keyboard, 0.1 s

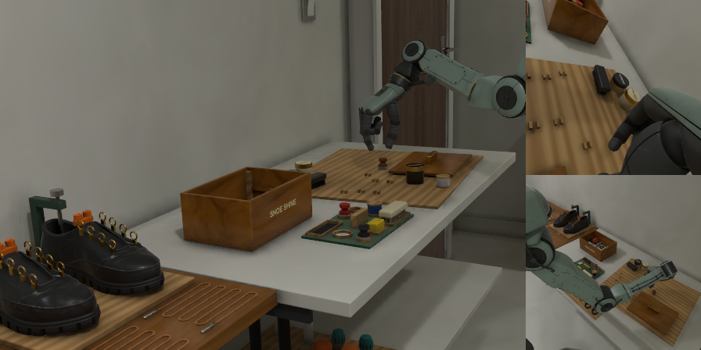R 301 391 1873, 0 100 -1, -97 -1 -23, 19, tips 20 30 148, 20 83 150, 8 53 89, -13 49 80. Base. Camera 481, -1 24 97, 100 5 0

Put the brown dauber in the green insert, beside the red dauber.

> d4 f5 w10 x1
